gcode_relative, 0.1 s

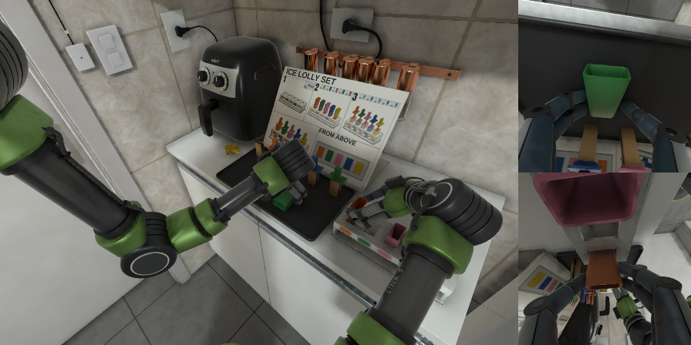R 592 42 1021, -15 65 -74, -97 -23 0, 41, tips 0 -31 145, 12 27 146, -12 28 146. L 533 238 945, 34 9 -94, -25 97 0, 48, tips 0 33 146, 12 -33 147, -12 -32 146. Base. Camera 218 -169 1489, 36 66 -66, 83 -54 -9

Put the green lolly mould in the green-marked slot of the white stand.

T1 G91 G1 X0.2 Y-0.1 Z-4.9 A0.0 B0.0 C0.0 S26.2
T2 G91 G1 X0.0 Y0.0 Z0.0 A0.0 B0.0 C0.0 S38.5
T2 M100 (thumb) 0.0 -1.4 0.0
T2 M100 (middle) 0.0 1.4 0.0
